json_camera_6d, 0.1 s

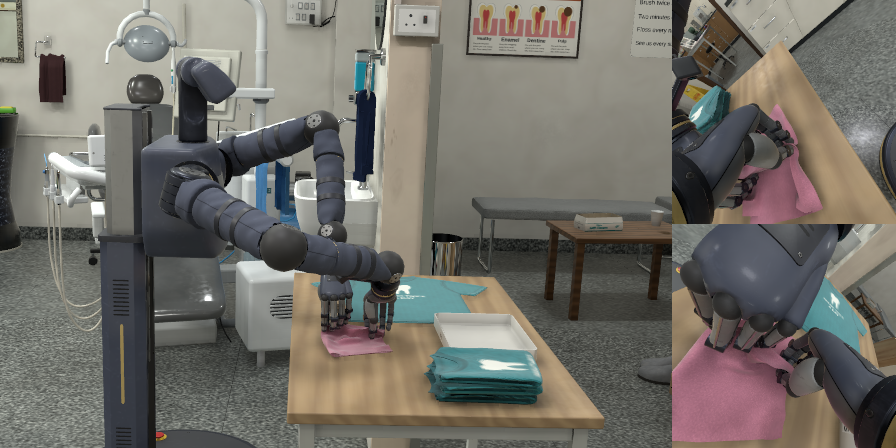R 85 264 2081, -3 98 21, -10 -21 97, 2, tips 16 42 120, 21 58 123, 4 60 124, -13 59 122, -28 61 109. L -21 241 2066, -4 98 21, -10 -22 97, 0, tips 16 -39 124, 22 -52 126, 3 -52 125, -12 -47 122, -28 -49 110. Base. Camera 705, 3 -98 -21
{"right": {"position": [0.085, 0.264, 2.081], "rotation": [-0.995, -0.008, -0.104, -0.099, -0.212, 0.972], "gripper": 0.002, "thumb": [0.016, 0.042, 0.120], "index": [0.021, 0.058, 0.123], "middle": [0.004, 0.060, 0.124], "ring": [-0.013, 0.059, 0.122], "little": [-0.028, 0.061, 0.109]}, "left": {"position": [-0.021, 0.241, 2.066], "rotation": [-0.995, -0.016, -0.102, -0.096, -0.215, 0.972], "gripper": 0.000, "thumb": [0.016, -0.039, 0.124], "index": [0.022, -0.052, 0.126], "middle": [0.003, -0.052, 0.125], "ring": [-0.012, -0.047, 0.122], "little": [-0.028, -0.049, 0.110]}, "base": [0.000, 0.000, 0.000]}

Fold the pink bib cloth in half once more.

{"right": {"position": [0.085, 0.265, 2.081], "rotation": [-0.995, -0.009, -0.104, -0.100, -0.211, 0.972], "gripper": 0.007, "thumb": [0.016, 0.036, 0.123], "index": [0.021, 0.057, 0.124], "middle": [0.004, 0.060, 0.124], "ring": [-0.013, 0.056, 0.122], "little": [-0.028, 0.058, 0.109]}, "left": {"position": [-0.021, 0.239, 2.065], "rotation": [-0.995, -0.016, -0.102, -0.096, -0.216, 0.972], "gripper": 0.000, "thumb": [0.020, -0.074, 0.105], "index": [0.019, -0.030, 0.116], "middle": [0.005, -0.043, 0.120], "ring": [-0.012, -0.047, 0.122], "little": [-0.028, -0.049, 0.110]}, "base": [0.000, 0.000, 0.000]}
